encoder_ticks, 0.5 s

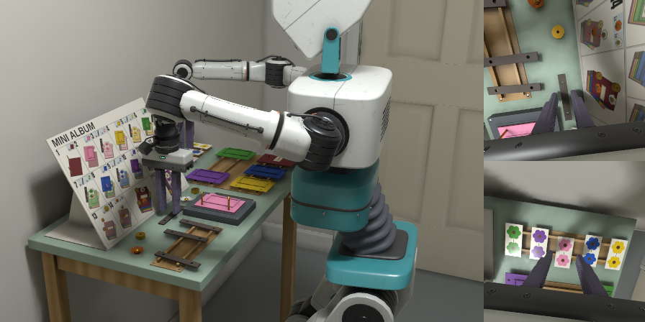R joints 87 37 -85 58 86 -91 25, 597 -329 40, 0 0 -100, -8 -100 0, 52. L joints 108 16 -121 90 -70 66 -30, 471 64 19, 0 0 -100, 100 -9 0, 30. Torso joints 296. Base. Camera -188 1409 728, 30 -88 -36, -95 -32 0
3035,2472,1076,2704,3028,1015,2334,52,3282,2225,675,3075,1247,2796,1710,30,296,0,0,2048

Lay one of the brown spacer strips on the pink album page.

3036,2472,1076,2705,3028,1015,2334,52,3261,2221,665,3070,1230,2777,1714,15,296,0,0,2048
